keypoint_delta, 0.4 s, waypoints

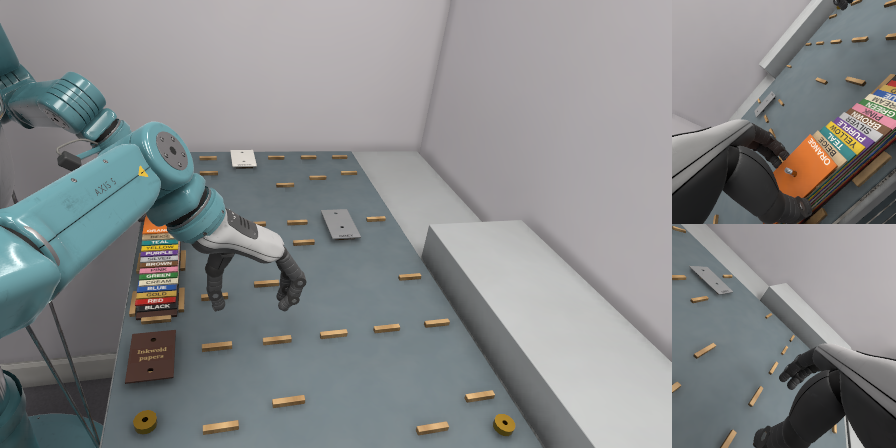R -67 409 464, 0 100 0, 97 0 24, 65, tips 16 7 124, 22 87 126, 4 87 125. L -259 448 714, 0 100 8, -97 2 -25, 52, tips 16 -13 125, 22 -80 125, 5 -81 126. Base. Camera 512, 5 52 85, 99 -10 0

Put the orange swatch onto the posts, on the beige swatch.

R500500500496500499504500501t500500500i500500500m500500500 L500500500495500499505500501t500502500i500497500m500497500
